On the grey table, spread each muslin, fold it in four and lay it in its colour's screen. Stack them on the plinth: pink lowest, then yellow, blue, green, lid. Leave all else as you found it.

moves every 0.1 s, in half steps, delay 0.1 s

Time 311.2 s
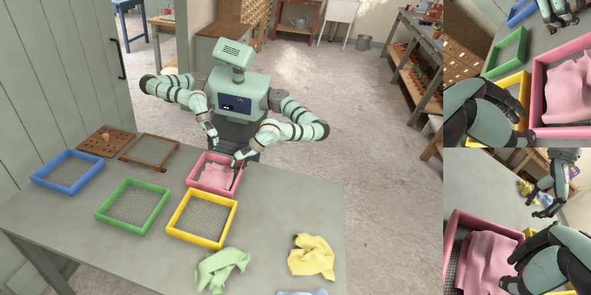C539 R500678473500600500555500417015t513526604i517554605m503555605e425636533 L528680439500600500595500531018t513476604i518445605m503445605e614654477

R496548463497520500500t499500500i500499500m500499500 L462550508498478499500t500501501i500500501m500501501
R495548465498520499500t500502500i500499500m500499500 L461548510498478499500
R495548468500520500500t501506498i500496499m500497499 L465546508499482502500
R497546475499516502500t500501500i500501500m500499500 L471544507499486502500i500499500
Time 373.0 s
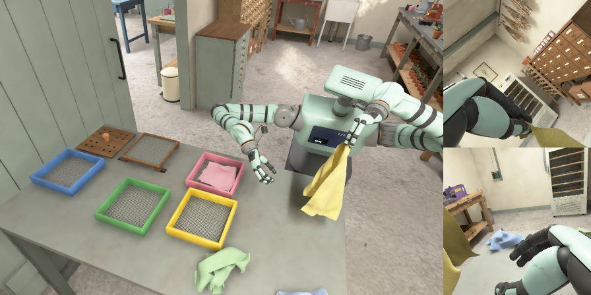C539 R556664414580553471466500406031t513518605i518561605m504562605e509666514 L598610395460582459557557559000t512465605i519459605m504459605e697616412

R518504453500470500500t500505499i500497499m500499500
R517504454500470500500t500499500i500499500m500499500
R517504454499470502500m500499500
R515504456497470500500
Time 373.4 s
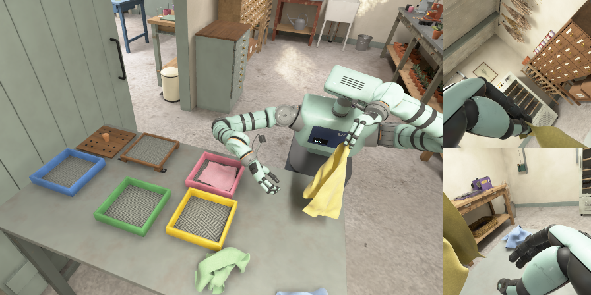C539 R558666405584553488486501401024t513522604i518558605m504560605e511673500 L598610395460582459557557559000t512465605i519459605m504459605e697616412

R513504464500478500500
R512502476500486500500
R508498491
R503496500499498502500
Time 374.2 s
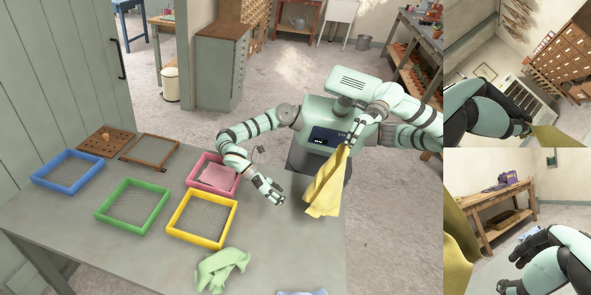C539 R561667396585553504505500400026t513520604i518559605m503559605e517676485 L599609395460582459557557559000t512465605i519459605m504459605e697616412

hold
hold
hold
hold
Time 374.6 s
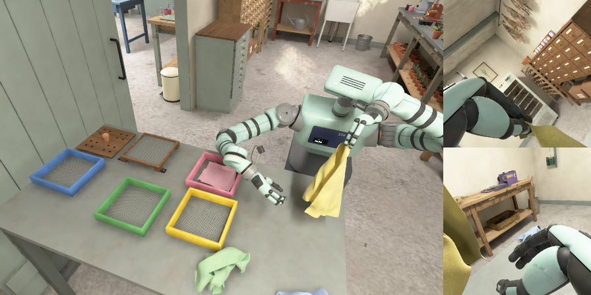C539 R561667396585553504505500400026t513520604i518559605m503559605e517676485 L599610395460582459557557559000t512465605i519459605m504459605e697616412

hold
hold
hold
hold
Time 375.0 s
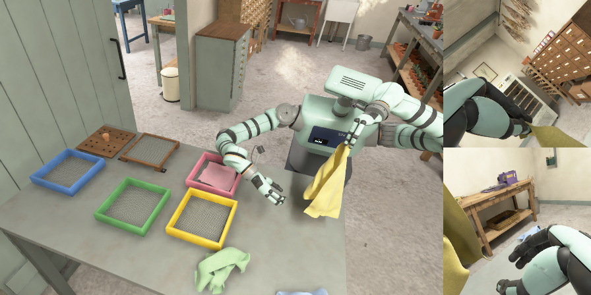C539 R561667396585553504505500400026t513520604i518559605m503559605e517676485 L598610395460582459557557559000t512465605i519459605m504459605e697616412

hold
hold
hold
hold
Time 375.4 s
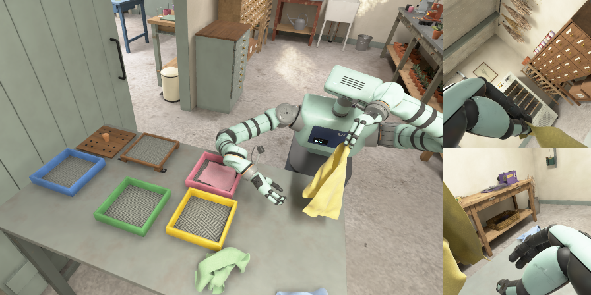C539 R561667396585553504505500400026t513520604i518559605m503559605e517676485 L598610395460582459557557559000t512465605i519459605m504459605e697616412

hold
hold
hold
hold
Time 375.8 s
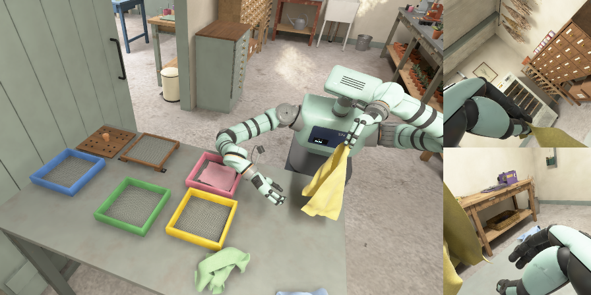C539 R561667396585553504505500400026t513520604i518559605m503559605e517676485 L598610395460582459557557559000t512465605i519459605m504459605e697616412

hold
hold
hold
hold
hold
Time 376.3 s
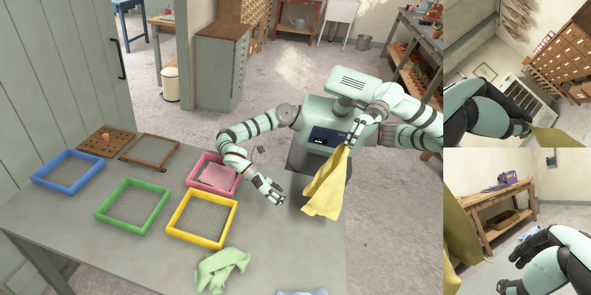C539 R561667396585553504505500400026t513520604i518559605m503559605e517676485 L598610395460582459557557559000t512465605i519459605m504459605e697616412

hold
hold
hold
hold
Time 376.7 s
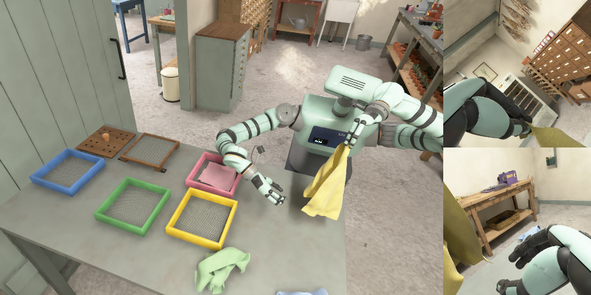C539 R561667396585553504505500400026t513520604i518559605m503559605e517676485 L598610395460582459557557559000t512465605i519459605m504459605e697616412

hold
hold
hold
hold
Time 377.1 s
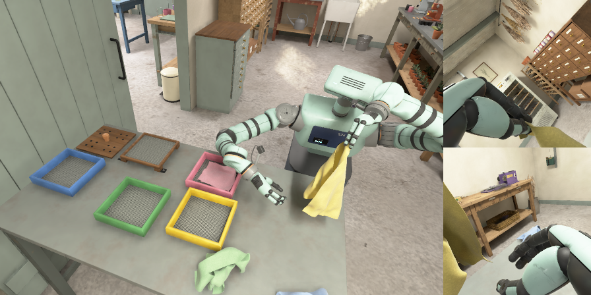C539 R561667396585553504505500400026t513520604i518559605m503559605e517676485 L598610395460582459557557559000t512465605i519459605m504459605e697616412

hold
hold
hold
hold
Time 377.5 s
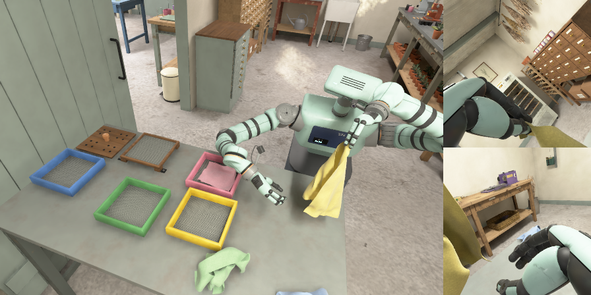C539 R561667396585553504505500400026t513520604i518559605m503559605e517676485 L598610395460582459557557559000t512465605i519459605m504459605e697616412

hold
hold
hold
hold
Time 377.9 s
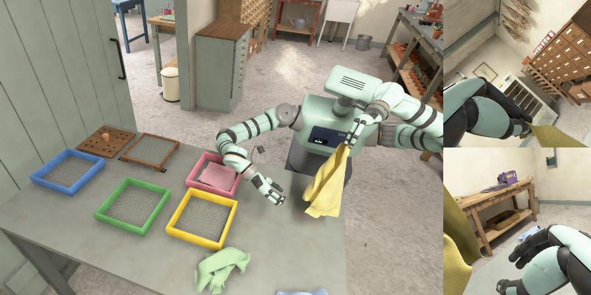C539 R561667396585553504505500400026t513520604i518559605m503559605e517676485 L598610395460582459557557559000t512465605i519459605m504459605e697616412

hold
hold
hold
hold
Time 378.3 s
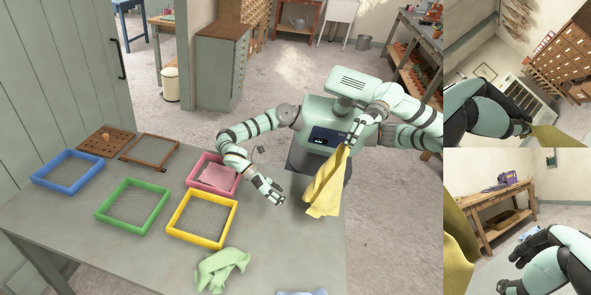C539 R561667396585553504505500400026t513520604i518559605m503559605e517676485 L598610395460582459557557559000t512465605i519459605m504459605e697616412

hold
hold
hold
hold
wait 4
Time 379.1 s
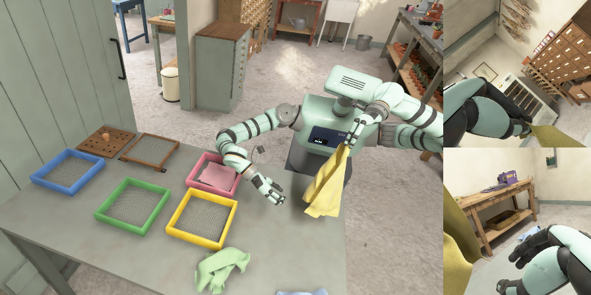C539 R561667396585553504505500400026t513520604i518559605m503559605e517676485 L598610395460582459557557559000t512465605i519459605m504459605e697616412

hold
hold
hold
hold
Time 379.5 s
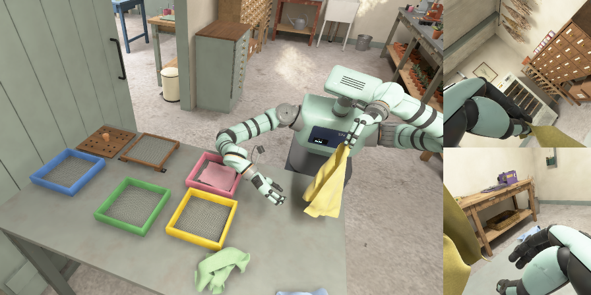C539 R561667396585553504505500400026t513520604i518559605m503559605e517676485 L598610395460582459557557559000t512465605i519459605m504459605e697616412

hold
hold
hold
hold
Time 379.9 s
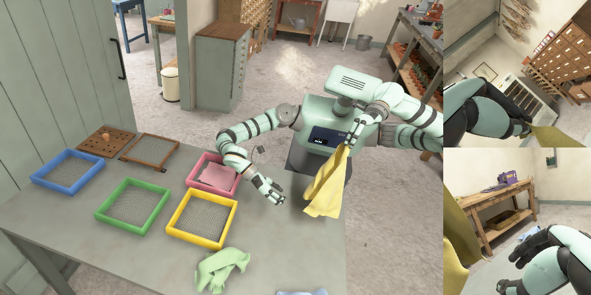C539 R561667396585553504505500400026t513520604i518559605m503559605e517676485 L598610395460582459557557559000t512465605i519459605m504459605e697616412

hold
hold
hold
hold
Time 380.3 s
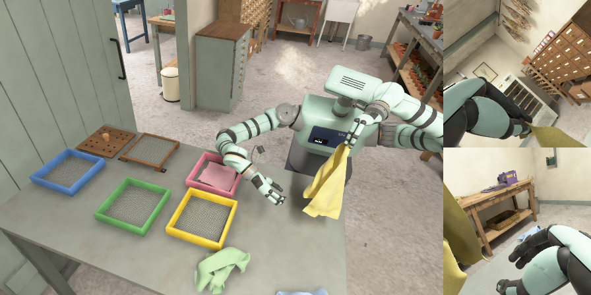C539 R561667396585553504505500400026t513520604i518559605m503559605e517676485 L598610395460582459557557559000t512465605i519459605m504459605e697616412

hold
hold
hold
hold
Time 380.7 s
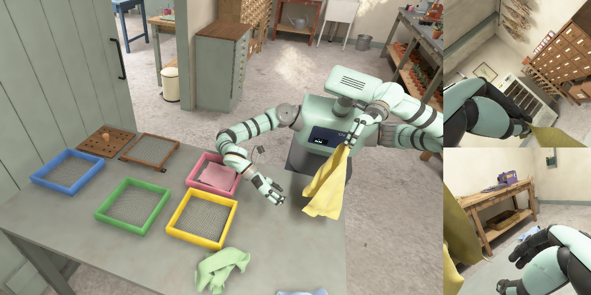C539 R561667396585553504505500400026t513520604i518559605m503559605e517676485 L599610395460582459557557559000t512465605i519459605m504459605e697616412

hold
hold
R513494503500508500500t500497500i500503500m500503500
R526492506500516500500
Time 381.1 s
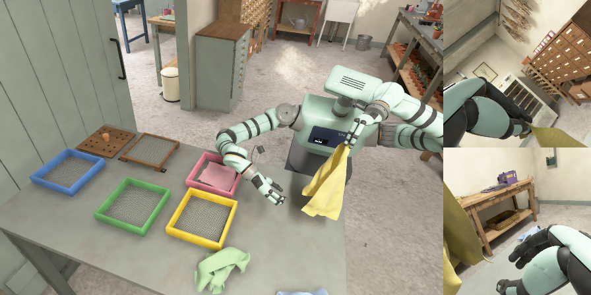C539 R562667396585553502502500400026t513520604i518559605m503559605e516675486 L598610395460582459557557559000t512465605i519459605m504459605e697616412

R539488509500524500500
R546484509500528500500
R551484510500530500500
R549486509500528500500
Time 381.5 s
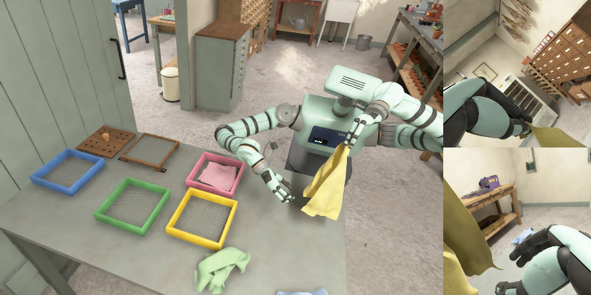C539 R570665397584553487485500401031t513517604i518561605m503562605e514673489 L598610395460582459557557559000t512465605i519459605m504459605e697616412

R540496504500516500500
R534508499
R531514494
R528514494
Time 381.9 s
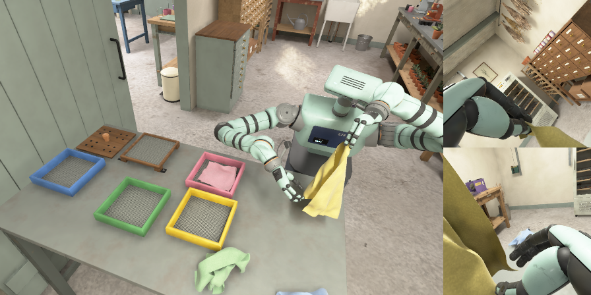C539 R579666397582553479475500403031t513517604i518562605m503562605e514671489 L599610395460582459557557559000t512465605i519459605m504459605e697616412

R523510498
R518506500
hold
hold
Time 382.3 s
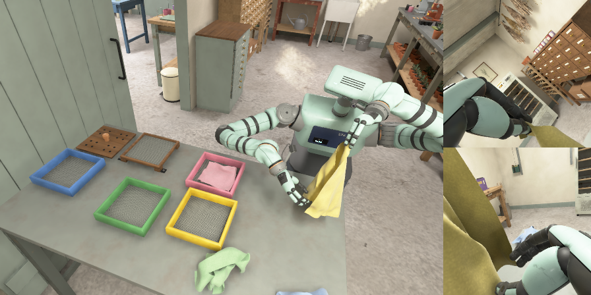C539 R582668396582553479475500403031t513517604i518562605m503562605e515672487 L599610395460582459557557559000t512465605i519459605m504459605e697616412

hold
R502496501500502500500
hold
hold
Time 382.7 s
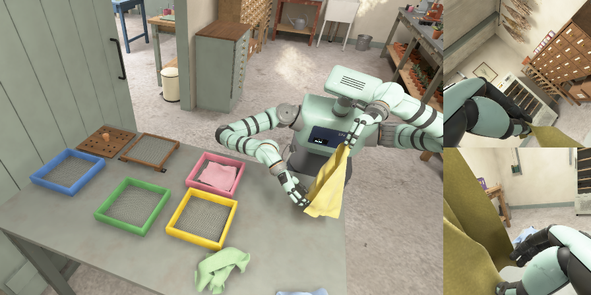C539 R582668396582553479475500403031t513517604i518562605m503562605e515672487 L599610395460582459557557559000t512465605i519459605m504459605e697616412

hold
hold
hold
hold
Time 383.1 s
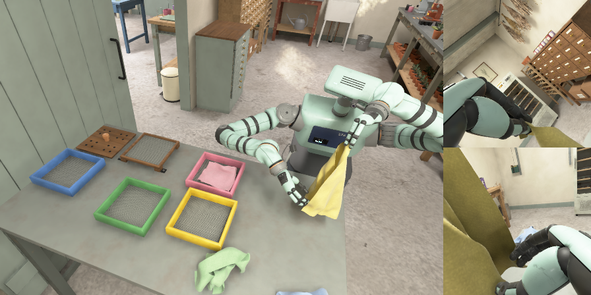C539 R582668396582553479475500403031t513517604i518562605m503562605e515672487 L599610395460582459557557559000t512465605i519459605m504459605e697616412

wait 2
R506500502500498500500
R509502502500496500500
R513504500500494500500
R516506500500492500500
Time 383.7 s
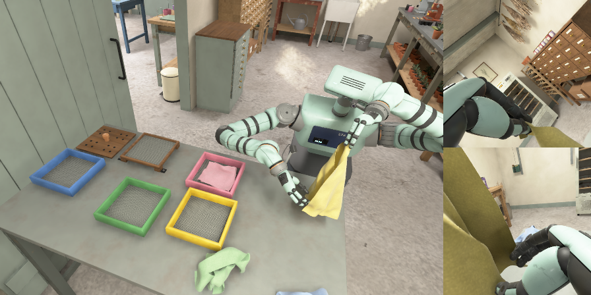C539 R583669396583553480476500403031t513517604i518562605m503562605e516673486 L599610395460582459557557559000t512465605i519459605m504459605e697616412

R516506500498492499500
R514506501498494499500
R512504502500496500500
R509502502500496500500
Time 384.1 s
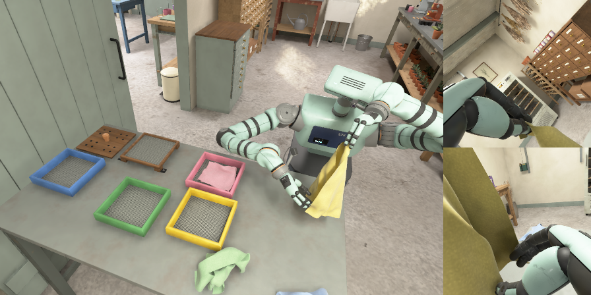C539 R586671396584552484481500402031t513517604i518562605m503562605e517675485 L599610395460582459557557559000t512465605i519459605m504459605e697616412

hold
hold
hold
hold
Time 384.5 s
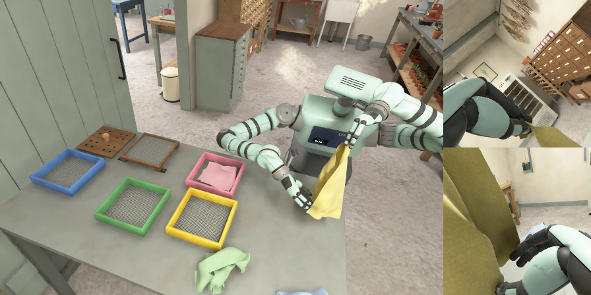C539 R587672396584552486483500401031t513517604i518562605m503562605e517675484 L599610395460582459557557559000t512465605i519459605m504459605e697616412

hold
hold
Rt500505500i500495500m500496500
hold
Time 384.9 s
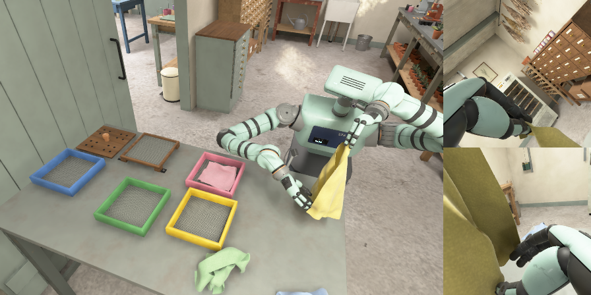C539 R587672396584552486483500401031t513517604i518562605m503562605e517675484 L599610395460582459557557559000t512465605i519459605m504459605e697616412

Rt500505500i500495500m500496500
Rt500504500i500495500m500496500
Rt500504500i500495500m500496500
Ri500495500m500496500
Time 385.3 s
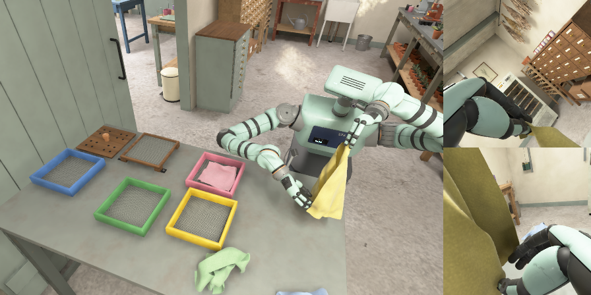C539 R587672396584552486483500401021t513523604i518556605m503557605e517675484 L599610395460582459557557559000t512465605i519459605m504459605e697616412

Rt500503500i500494500m500496500
Rt500504500i500495500m500496500
Ri500494500m500496500
Rt500504500i500494500m500495500
